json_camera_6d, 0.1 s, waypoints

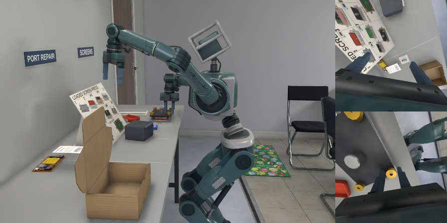R 11 3 1897, -1 98 21, 94 8 -33, 33. L -245 -142 1347, -11 96 26, 65 27 -71, 110. Base. Camera 504, -1 -97 -23
{"right": {"position": [0.011, 0.003, 1.897], "rotation": [0.337, -0.195, 0.921, 0.941, 0.078, -0.328], "gripper": 0.033}, "left": {"position": [-0.245, -0.142, 1.347], "rotation": [0.751, -0.092, 0.654, 0.651, 0.268, -0.710], "gripper": 0.110}, "base": [0.000, 0.000, 0.000]}

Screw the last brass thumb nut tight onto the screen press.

{"right": {"position": [0.011, 0.004, 1.897], "rotation": [0.340, -0.195, 0.920, 0.940, 0.078, -0.331], "gripper": 0.017}, "left": {"position": [-0.245, -0.141, 1.347], "rotation": [0.751, -0.092, 0.654, 0.651, 0.268, -0.710], "gripper": 0.110}, "base": [0.000, 0.000, 0.000]}
